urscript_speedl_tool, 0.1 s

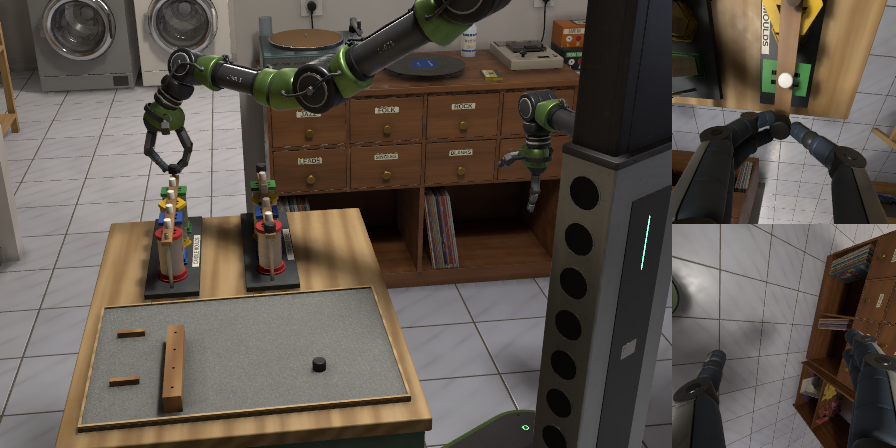R 463 897 2071, -20 86 47, -34 -51 79, 126, tips 0 -75 146, 12 74 147, -12 74 147. L -385 739 1836, 4 100 0, -99 4 -12, 14, tips 0 14 145, 12 -16 146, -12 -18 147. Base. Camera 1717, -1 44 90, 100 1 0

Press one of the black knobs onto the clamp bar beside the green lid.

speedl(in_tool([0.000, 0.000, 0.000, 0.00, 0.00, 0.00]), a=5) # right
rq_move(0) # right
set_thumb([0.000, 0.000, 0.000]) # right
set_index([0.000, 0.000, 0.000]) # right
set_middle([0.000, 0.000, 0.000]) # right
speedl(in_tool([0.001, 0.005, 0.007, 0.00, 0.00, 0.00]), a=5) # left
rq_move(255) # left
set_thumb([0.000, 0.000, 0.000]) # left
set_index([0.000, 0.000, 0.000]) # left
set_middle([0.000, 0.000, 0.000]) # left
set_base([0.000, 0.000, 0.00])
